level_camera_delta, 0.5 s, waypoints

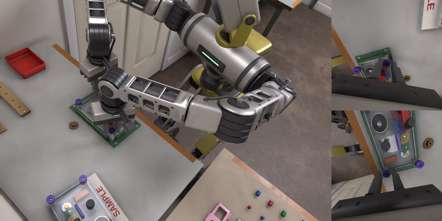R -101 680 595, 0 100 0, -69 0 -72, 26. L -39 680 429, 0 100 0, -93 0 -36, 26. Base. Camera 737, 15 78 60, 98 -18 0

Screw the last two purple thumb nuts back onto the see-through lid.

R500500500500468500474 L500500501500468500474 B500500500
